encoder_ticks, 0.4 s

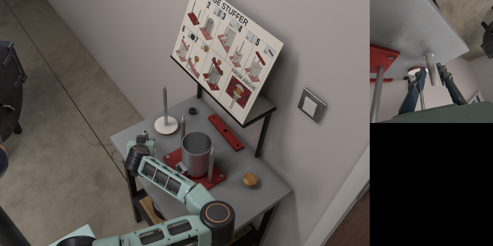R joints 21 90 77 126 36 -53 70, 436 419 63, 42 63 -65, -83 55 0, 35. Torso joints 325. Base. Camera 62 -400 1224, 37 53 -76, 83 -56 1
2287,3071,2924,3482,2453,1449,2842,35,325,0,0,2048

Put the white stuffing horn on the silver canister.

2271,3084,2914,3456,2438,1458,2841,35,325,0,0,2048
